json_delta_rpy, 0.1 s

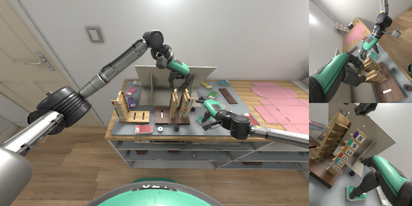R 449 -252 94, 42 5 -91, 90 12 42, 96, tips 15 -12 123, 21 106 124, 4 106 125, -13 107 122, -28 104 102. L 471 -104 243, 4 -3 -100, -6 100 -3, 22, tips 15 -28 125, 24 -66 126, 7 -65 126, -10 -40 66, -22 -39 59. Base. Head 0 45. Camera 101 0 540, 67 0 -74, 0 -100 0

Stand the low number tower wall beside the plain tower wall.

{"left": {"position": {"x": 0.1, "y": 3.8, "z": 3.8}}}
